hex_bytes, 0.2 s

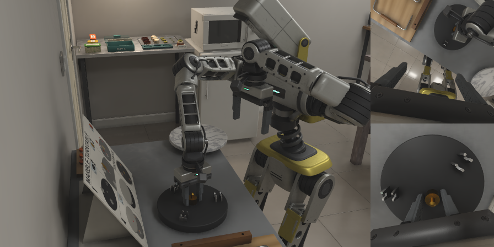R 26 743 1012, 0 100 0, -86 0 -51, 38. L 191 466 1007, 0 100 0, -56 0 83, 110. Base. Camera 788, 0 42 91, 100 0 0

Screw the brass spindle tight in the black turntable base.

8017FF8047FE7FE3AEA74800800800800800800000800800800
